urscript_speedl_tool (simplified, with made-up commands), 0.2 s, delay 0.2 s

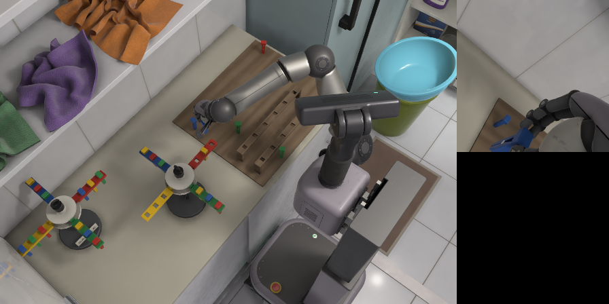R -126 1246 779, -1 100 1, -58 -1 81, 17, tips 13 24 104, 20 54 105, 6 54 105, -8 36 47. Base. Camera 2282, -3 88 47, 100 4 0

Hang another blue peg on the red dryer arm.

speedl(in_tool([0.094, -0.042, 0.061, 0.00, 0.03, -0.28]), a=5)
rq_move(246)
set_thumb([0.000, 0.000, 0.000])
set_index([0.000, 0.000, 0.000])
set_middle([0.000, 0.000, 0.000])
set_ring([0.000, 0.000, 0.000])
set_base([0.000, 0.000, 0.00])
